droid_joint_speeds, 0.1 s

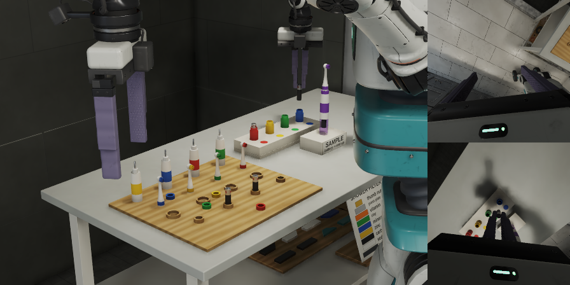R joints 87 97 -101 71 -88 76 -117, 281 -717 165, 0 -5 -100, -100 0 0, 13. L joints -33 129 32 83 123 -87 13, 471 422 392, 0 0 -100, 0 -100 0, 128. Torso joints 388. Base. Camera 178 1340 769, 16 -92 -36, -99 -17 -2

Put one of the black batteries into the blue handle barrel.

[-0.12, -0.23, -0.29, -0.50, 0.34, -0.32, -0.32, 1.00, 0.01, 0.00, 0.00, 0.00, 0.00, 0.00, 0.00, 0.00, -0.002, 0.000, 0.000, 0.00]
